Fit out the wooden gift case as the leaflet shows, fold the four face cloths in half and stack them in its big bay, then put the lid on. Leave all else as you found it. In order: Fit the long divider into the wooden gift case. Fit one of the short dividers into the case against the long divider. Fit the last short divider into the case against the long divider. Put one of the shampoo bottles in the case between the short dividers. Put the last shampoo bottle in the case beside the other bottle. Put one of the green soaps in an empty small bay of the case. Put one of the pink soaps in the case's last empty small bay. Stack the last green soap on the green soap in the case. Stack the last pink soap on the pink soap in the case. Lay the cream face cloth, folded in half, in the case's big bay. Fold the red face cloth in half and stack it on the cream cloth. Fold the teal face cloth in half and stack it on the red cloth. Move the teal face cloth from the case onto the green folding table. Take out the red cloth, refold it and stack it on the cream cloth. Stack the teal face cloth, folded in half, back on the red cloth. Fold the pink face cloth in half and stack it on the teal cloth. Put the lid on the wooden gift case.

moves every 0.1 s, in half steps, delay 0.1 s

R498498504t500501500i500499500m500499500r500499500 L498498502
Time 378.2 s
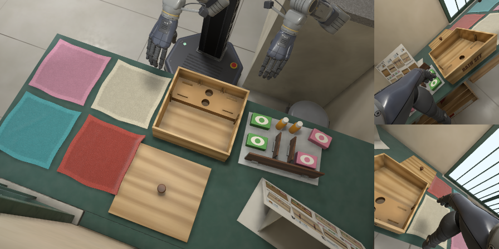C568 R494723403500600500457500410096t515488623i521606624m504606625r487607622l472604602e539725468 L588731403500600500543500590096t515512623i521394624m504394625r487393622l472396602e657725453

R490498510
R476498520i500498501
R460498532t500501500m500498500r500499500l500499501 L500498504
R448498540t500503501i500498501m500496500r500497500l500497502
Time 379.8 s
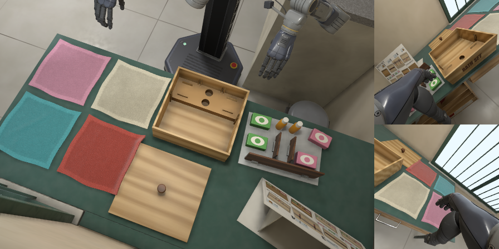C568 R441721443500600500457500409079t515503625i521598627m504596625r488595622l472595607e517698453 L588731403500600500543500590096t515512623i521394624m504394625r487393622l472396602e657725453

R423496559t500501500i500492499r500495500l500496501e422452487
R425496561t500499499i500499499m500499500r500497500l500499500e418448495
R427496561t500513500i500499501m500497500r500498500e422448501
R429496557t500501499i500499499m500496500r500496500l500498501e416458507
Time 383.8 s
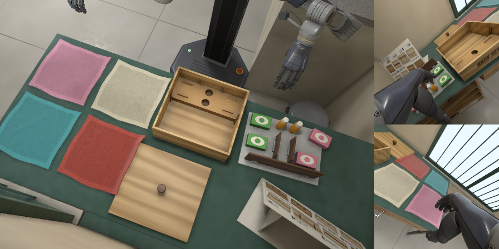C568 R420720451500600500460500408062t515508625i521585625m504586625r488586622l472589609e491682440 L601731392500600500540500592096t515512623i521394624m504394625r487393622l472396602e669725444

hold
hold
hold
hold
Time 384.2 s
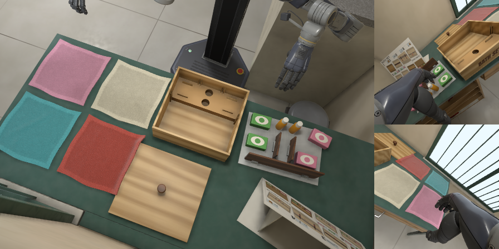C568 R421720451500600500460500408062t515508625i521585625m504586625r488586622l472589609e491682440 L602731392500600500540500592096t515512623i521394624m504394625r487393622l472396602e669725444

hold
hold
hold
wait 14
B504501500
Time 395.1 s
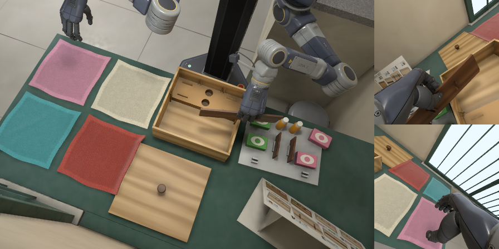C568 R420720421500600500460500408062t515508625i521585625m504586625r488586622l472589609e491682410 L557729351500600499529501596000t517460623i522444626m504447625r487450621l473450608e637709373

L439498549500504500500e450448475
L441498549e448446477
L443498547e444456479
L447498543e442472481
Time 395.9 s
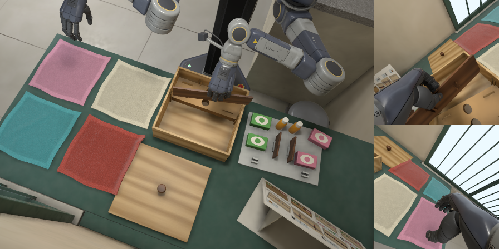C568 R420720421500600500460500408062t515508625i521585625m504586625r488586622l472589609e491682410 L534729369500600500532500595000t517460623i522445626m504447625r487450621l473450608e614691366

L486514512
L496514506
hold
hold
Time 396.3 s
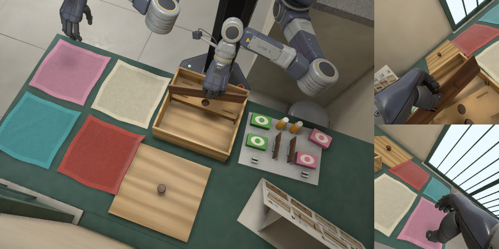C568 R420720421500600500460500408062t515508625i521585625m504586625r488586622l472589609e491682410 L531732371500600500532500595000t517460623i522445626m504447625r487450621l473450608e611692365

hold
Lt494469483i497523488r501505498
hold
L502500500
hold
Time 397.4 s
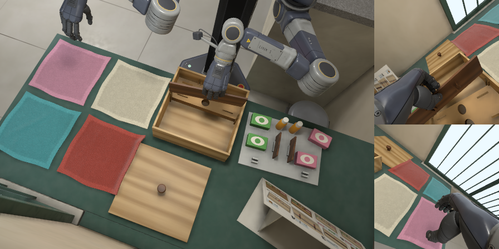C568 R420720421500600500460500408062t515508625i521585625m504586625r488586622l472589609e491682410 L532732370500600500533500595000t516461624i522446625m504447625r487449622l472450609e612692365

L500506504494510500500
L502506504494512500500
L502506504494512500500t494469483i498522489r500505497
L500506504494512500500
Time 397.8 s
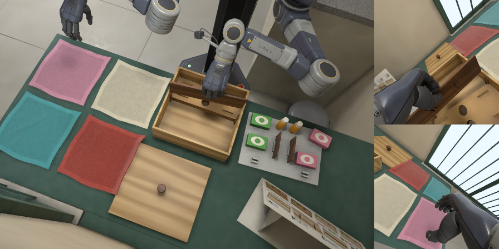C568 R420720421500600500460500408062t515508625i521585625m504586625r488586622l472589609e491682410 L532734371500600495540504591000t516461623i521445625m504447625r488450622l473451609e614693366

L500504502494510500500
L502502502494508500500
L502502502
hold
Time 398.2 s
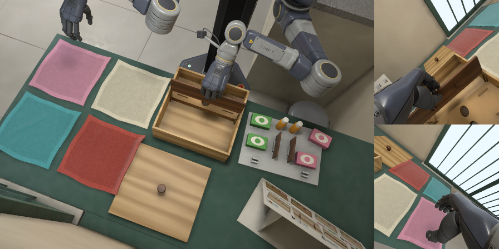C568 R420720421500600500460500408062t515508625i521585625m504586625r488586622l472589609e491682410 L532735370500600491546508588000t515461624i522446625m504447625r487449622l473450609e615694366

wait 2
Lr502507497
L502500504
L502500504500498502500e502498500
L502502504502498502500e504500500
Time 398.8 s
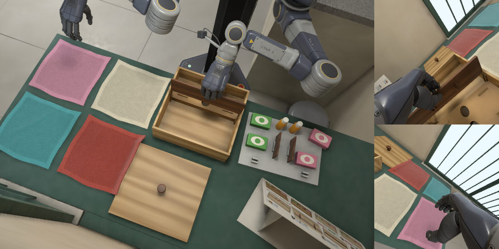C568 R420720421500600500460500408062t515508625i521585625m504586625r488586622l472589609e491682410 L532735371500600491546508588000t515461624i522446625m504447625r488450622l473450609e615693366

L502504504e502502500
L500506504e502506498
L500508502e500502500
L500510502e504506498
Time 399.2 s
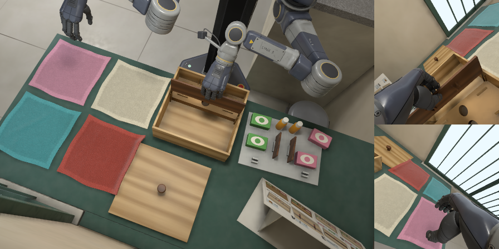C568 R420720421500600500460500408062t515508625i521585625m504586625r488586622l472589609e491682410 L532737371499600492546508589000t515461624i522446625m504447625r488450622l473450609e615694366

L502510502e500506500
L502510502
L502510502
L502510502t494468484m501508496r501506497l502501499
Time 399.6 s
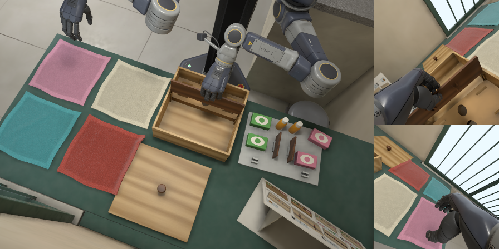C568 R420720421500600500460500408062t515508625i521585625m504586625r488586622l472589609e491682410 L532739371499600492545508589000t515461624i522446625m504447625r488450622l473450609e615695366

L500510500
L500510500
L502508502t495467483l500499500
L502508502
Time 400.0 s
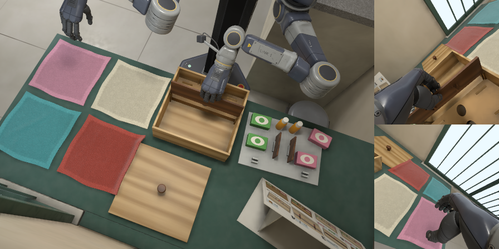C568 R420720421500600500460500408062t515508625i521585625m504586625r488586622l472589609e491682410 L532742371499600492545508589000t515462624i522447625m505448625r488450622l474451608e615697366

L500510502
L502512502l499499500
L502512502
L504512500
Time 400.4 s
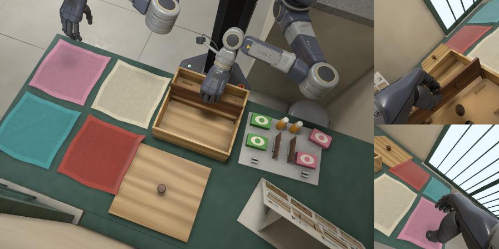C568 R420720421500600500460500408062t515508625i521585625m504586625r488586622l472589609e491682410 L531744371499600492546508589000t515462624i522446625m505448625r488450621l474449608e615698365

L506512500
L506512500
L502498500500500500500
L504498500
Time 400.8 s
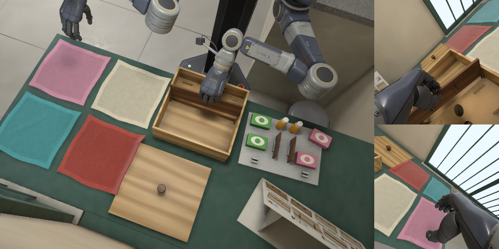C568 R420720422500600500460500408062t515508625i521585625m504586625r488586622l472589609e491682410 L531745371499600491546508589000t515462624i522446625m505448625r488450621l473449608e614699365

hold
L506498500
hold
hold
L508496498502500502500
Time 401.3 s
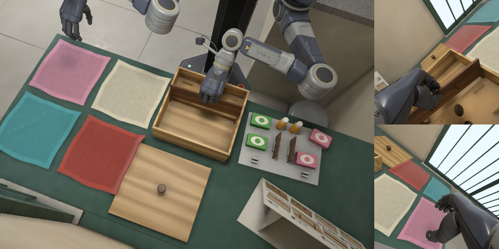C568 R420720421500600500460500408062t515508625i521585625m504586625r488586622l472589609e491682410 L531745371499600491546508589000t515462624i522446625m505448625r488450621l473449608e615699365

L508494498502500504500
L508492498502498504500
L508490498502498504500
L508488498502500506500
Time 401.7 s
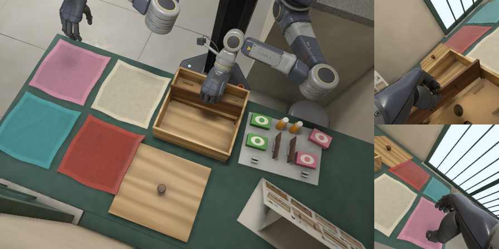C568 R420720421500600500460500408062t515508625i521585625m504586625r488586622l472589609e491682410 L532745371498600493545507589000t515462624i522447625m505448625r488450621l473449608e617700366

L504486500504500508500
L502484500504500506500
L504484500502500504500t497466483m500507497
L504486502502500504500
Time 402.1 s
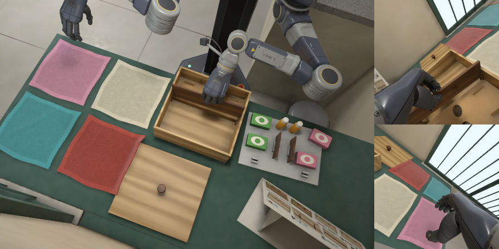C568 R420720421500600500460500408062t515508625i521585625m504586625r488586622l472589609e491682410 L533743370494600496545507589000t514462624i522447625m505448625r488450621l473449608e620701367

L502490502502500504500
hold
L502492502
hold
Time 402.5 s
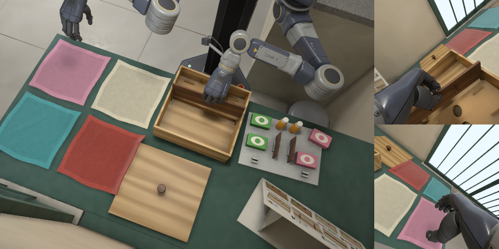C568 R420720421500600500460500408062t515508625i521585625m504586625r488586622l472589609e491682410 L533743370492600497544507589000t514462624i522447625m505448625r488450622l473449608e622701367

Lt498466482
hold
L498494504
L496496504
L496498504498500498500
L496500504498500496500
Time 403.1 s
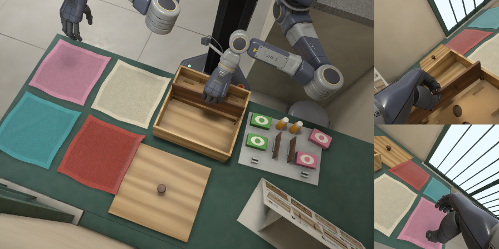C568 R420720421500600500460500408062t515508625i521585625m504586625r488586622l472589609e491682410 L532743371492600496544507589000t514462624i522447625m505448625r488450621l473449608e620701366

L496500506498500496500
L496498506498500498500
L498498504498500498500t499466482i497521489
L498492504
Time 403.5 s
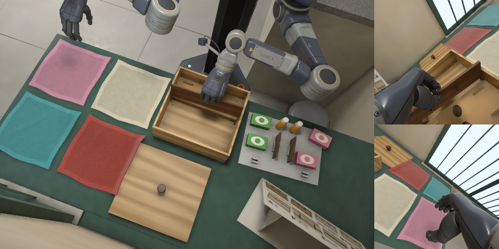C568 R420720421500600500460500408062t515508625i521585625m504586625r488586622l472589609e491682410 L531744371495600495544507589000t514462624i522447625m505448625r488450622l473449608e617701366

hold
L500492504
hold
hold
hold
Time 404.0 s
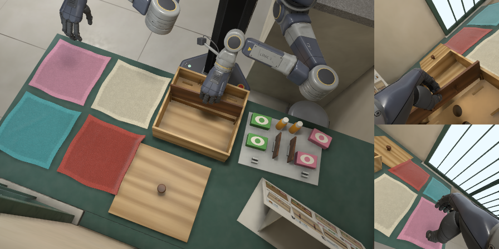C568 R420720421500600500460500408062t515508625i521585625m504586625r488586622l472589609e491682410 L531744371496600495545507589000t514462624i521446625m505448625r488450622l473449608e617700366

hold
hold
L502494504t501466482i499520490m500507496
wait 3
L502498502t500482493i499511496m500504498r500503499
Lt499500500i499500500m500501500r500501500
Lt500501500i500498500m500498500r500498500l500498500
Lt500502500i500497500m500497500r500497500l500497500
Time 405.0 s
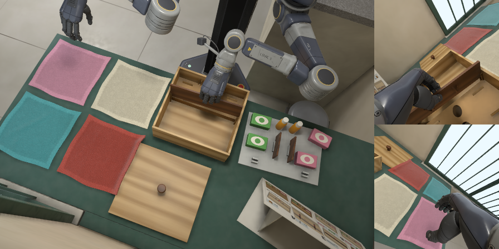C568 R420720421500600500460500408062t515508625i521585625m504586625r488586622l472589609e491682410 L531744371495600494545507589003t514464625i521446626m505447625r488449622l473449608e617701366

Lt500503499i500496499m500496499r500496500l500495500
Lt500507500i500493500m500491500r501492499l499492500
Lt500513500i500485500m500487500r500482500l500486501
Lm500486500r500485500l500487501
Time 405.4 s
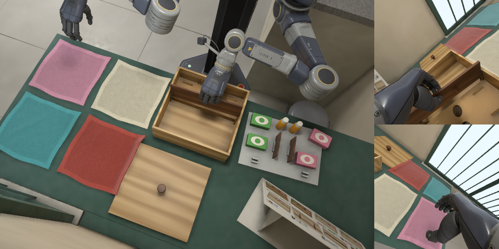C568 R420720421500600500460500408062t515508625i521585625m504586625r488586622l472589609e491682410 L531744371495600494545507589014t514469624i521439625m505440625r488443621l473442608e617701366

Li500492500l500489501
Lt501502500r500496500l500492500
hold
hold
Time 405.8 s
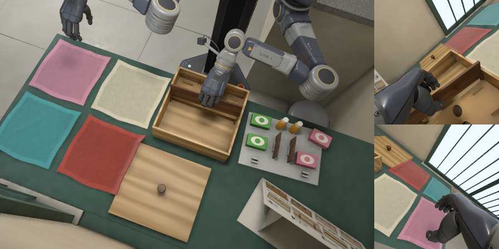C568 R420720421500600500460500408062t515508625i521585625m504586625r488586622l472589609e491682410 L531744371496600495545507589034t515478624i521429625m505428625r488429622l473428609e617701366

L508498500498500498500
L524498494498498496500e520490502
L540496489496498494500e540488507
L550496487496500494500e548488513
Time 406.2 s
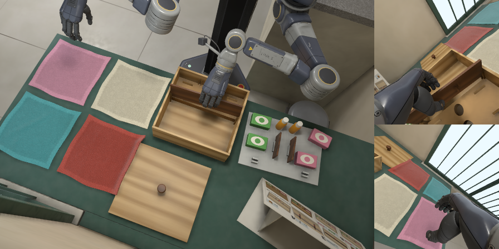C568 R420720421500600500460500408062t515508625i521585625m504586625r488586622l472589609e491682410 L534744370498600493544507590034t515478624i521429625m505428625r488428622l473426609e621699367

L552496485496500494500
L552496485496500494500
L548496487496500494500
L542496489496498494500
